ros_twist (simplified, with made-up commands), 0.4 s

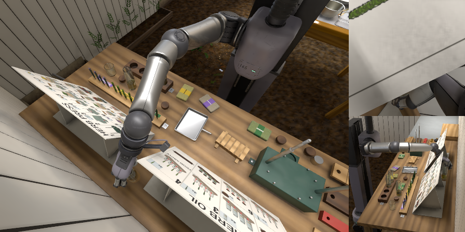R 716 -136 97, 2 -13 -99, 99 15 0, 52, tips 12 7 104, 20 72 105, 5 72 105, -9 34 55. Base. Camera 719 41 652, -40 -28 -87, -57 82 0

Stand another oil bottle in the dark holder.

twist: {linear: {x: 0.000, y: 0.000, z: 0.000}, angular: {x: 0.00, y: 0.00, z: 0.00}}
gripper: {position: 0.029}
thumb: {thumb_x: 0.000, thumb_y: 0.032, thumb_z: 0.000}
index: {index_x: 0.000, index_y: -0.030, index_z: 0.000}
middle: {middle_x: 0.000, middle_y: -0.031, middle_z: 0.000}
ring: {ring_x: 0.000, ring_y: 0.000, ring_z: 0.000}
cmd_vel: {linear: {x: 0.000, y: 0.000}, angular: {z: 0.000}}
